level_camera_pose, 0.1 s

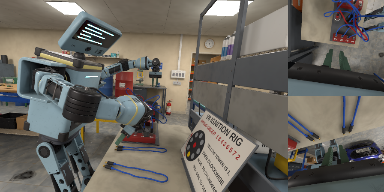R -111 350 671, -58 81 8, -14 0 -99, 21. L 101 104 1251, -3 96 -26, -99 1 14, 21. Base. Camera 455, 1 16 99, 100 -5 0
R472587418442581508486500401021 L525526563497596474401501514021 B500500500

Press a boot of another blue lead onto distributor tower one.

R472592412433574512481499402021
